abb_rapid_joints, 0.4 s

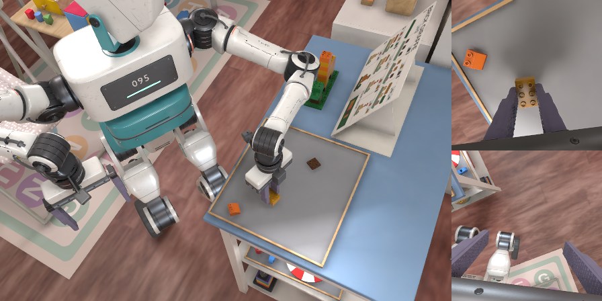R joints -25 135 41 116 129 -79 48, 370 -241 990, 0 0 -100, 0 -100 0, 128. L joints 75 36 -71 95 -102 101 70, 490 174 827, 1 0 -100, -24 97 0, 30. Torso joints 268. Camera 932 -99 1829, -53 20 -82, 50 86 -11
T_ROB_R: MoveAbsJ [-24.8,134.9,41.0,116.4,129.3,-78.9,48.1], vmax, fine, tool0;
T_ROB_R: g_MoveTo 128.0;
T_ROB_L: MoveAbsJ [74.9,35.7,-70.5,94.6,-101.9,100.9,69.6], vmax, fine, tool0;
T_ROB_L: g_MoveTo 30.3;
Set_torso [268.3];

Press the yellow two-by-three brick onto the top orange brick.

T_ROB_R: MoveAbsJ [-24.7,134.9,41.0,116.5,129.2,-78.9,48.1], vmax, fine, tool0;
T_ROB_L: MoveAbsJ [74.5,55.1,-66.0,110.8,-94.6,103.5,51.9], vmax, fine, tool0;
T_ROB_L: g_MoveTo 0.0;
